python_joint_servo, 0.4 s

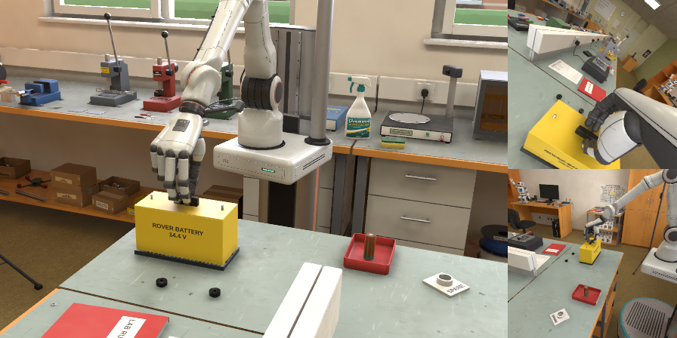R joints -9 9 122 9 11 -15, 623 124 164, 4 2 -100, 98 20 4, 25, tips 21 43 177, 34 90 179, 9 90 178, -14 57 93, -31 56 84. Torso joints 525. Base. Camera 1650 927 686, -81 -48 -33, -52 85 2
arm.servo_j([-0.164, 0.161, 2.121, 0.149, 0.200, -0.266])
arm.gripper.move(0.025)
arm.move_thumb(0.021, 0.043, 0.177)
arm.move_index(0.034, 0.090, 0.179)
arm.move_middle(0.009, 0.090, 0.178)
arm.move_ring(-0.014, 0.057, 0.093)
arm.move_little(-0.031, 0.056, 0.084)
torso.move(0.525)
base.move(0.000, 0.000, 0.000)

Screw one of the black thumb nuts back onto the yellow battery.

arm.servo_j([-0.164, 0.128, 2.105, 0.090, 0.256, -0.234])
